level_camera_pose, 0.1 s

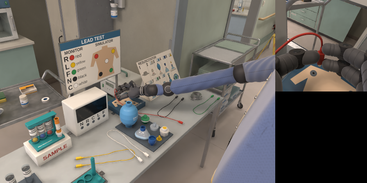R -121 737 1248, -88 30 38, 33 -19 92, 3, tips 0 -14 159, 15 10 160, -15 13 161. Base. Camera 862, 1 50 86, 100 -2 0
R470684562412530538533481592003t500500500i500500500m500500500 B500500500

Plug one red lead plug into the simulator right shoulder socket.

R467689563412525540540495592000t500517489i500487492m500484491
